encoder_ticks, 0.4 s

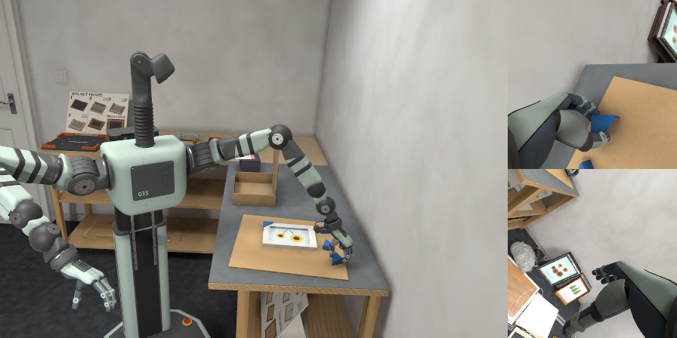R joints 159 61 6 125 12 0 -97, 481 -262 159, 35 -5 -94, 59 78 18, 81, tips 13 -10 103, 18 89 104, 3 90 105, -11 90 102. L joints 128 42 -19 83 3 -6 -11, 479 561 28, -11 -9 -99, -80 -58 14, 29, tips 13 -18 105, 20 -59 105, 5 -60 105, -8 -34 52. Torso joints 739. Base. Camera 1278 -325 831, -78 49 -38, 51 86 5
3855,2741,2121,3469,2180,2053,949,81,13,-10,103,18,89,104,3,90,105,-11,90,102,3505,2523,1837,2993,2078,1981,1921,29,13,-18,105,20,-59,105,5,-60,105,-8,-34,52,739,0,0,2048

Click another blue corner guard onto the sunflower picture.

3856,2742,2121,3469,2180,2053,948,81,13,-10,103,18,89,104,3,90,105,-11,90,102,3527,2519,1826,3003,2082,1975,1919,14,13,-21,104,20,-58,105,5,-59,105,-9,-34,53,739,0,0,2048
